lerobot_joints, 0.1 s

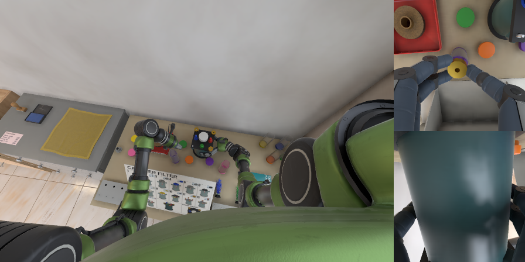R joints 25 -3 53 -72 59 -49, 446 -144 74, 33 93 -18, -94 34 1, 99, tips 0 -55 145, 12 61 146, -12 61 146. L joints -18 -1 106 41 -103 81, 428 29 196, 17 -7 -98, -56 -83 -3, 16, tips 0 16 144, 12 -17 146, -12 -16 145. Torso joints 759. Base. Head -14 63. Camera 89 -14 985, 44 -11 -89, -25 -97 0
{"right_j1.pos": 25.3, "right_j2.pos": -3.2, "right_j3.pos": 52.7, "right_j4.pos": -72.4, "right_j5.pos": 58.6, "right_j6.pos": -49.0, "right_grip.pos": 79, "right_thumb_x.pos": 0.0, "right_thumb_y.pos": -55.0, "right_thumb_z.pos": 145.2, "right_index_x.pos": 11.5, "right_index_y.pos": 61.3, "right_index_z.pos": 145.6, "right_middle_x.pos": -11.5, "right_middle_y.pos": 61.1, "right_middle_z.pos": 146.2, "left_j1.pos": -18.5, "left_j2.pos": -1.0, "left_j3.pos": 105.9, "left_j4.pos": 40.6, "left_j5.pos": -103.4, "left_j6.pos": 81.1, "left_grip.pos": 12, "left_thumb_x.pos": 0.0, "left_thumb_y.pos": 16.1, "left_thumb_z.pos": 143.7, "left_index_x.pos": 11.5, "left_index_y.pos": -17.1, "left_index_z.pos": 146.1, "left_middle_x.pos": -11.5, "left_middle_y.pos": -16.0, "left_middle_z.pos": 145.4, "t1.pos": 758.6, "forward.pos": 0.0, "left.pos": 0.0, "turn_left.pos": 0.0, "pan.pos": -14.4, "tilt.pos": 62.9}

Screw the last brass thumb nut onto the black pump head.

{"right_j1.pos": 25.4, "right_j2.pos": -2.3, "right_j3.pos": 50.1, "right_j4.pos": -71.7, "right_j5.pos": 58.7, "right_j6.pos": -51.1, "right_grip.pos": 67, "right_thumb_x.pos": 0.0, "right_thumb_y.pos": -14.3, "right_thumb_z.pos": 140.7, "right_index_x.pos": 11.5, "right_index_y.pos": 22.3, "right_index_z.pos": 144.6, "right_middle_x.pos": -11.5, "right_middle_y.pos": 21.2, "right_middle_z.pos": 144.9, "left_j1.pos": -28.4, "left_j2.pos": 6.6, "left_j3.pos": 97.4, "left_j4.pos": 41.4, "left_j5.pos": -104.3, "left_j6.pos": 90.4, "left_grip.pos": 1, "left_thumb_x.pos": 0.0, "left_thumb_y.pos": -1.5, "left_thumb_z.pos": 136.0, "left_index_x.pos": 11.5, "left_index_y.pos": -0.4, "left_index_z.pos": 139.3, "left_middle_x.pos": -11.5, "left_middle_y.pos": -3.3, "left_middle_z.pos": 140.4, "t1.pos": 757.5, "forward.pos": 0.0, "left.pos": -0.1, "turn_left.pos": 0.0, "pan.pos": -14.3, "tilt.pos": 62.9}
